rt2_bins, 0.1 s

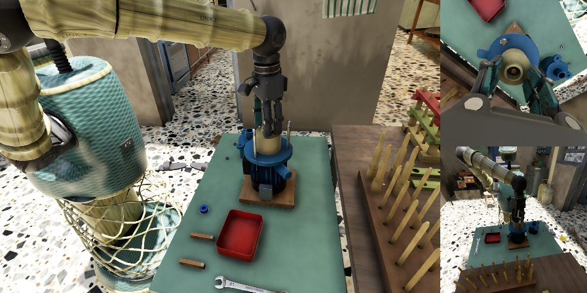R 715 80 246, 0 0 -100, -65 76 0, 52. Camera 891 -493 597, -42 71 -57, 89 43 -13

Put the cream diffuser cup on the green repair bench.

0 128 128 127 128 128 128 137
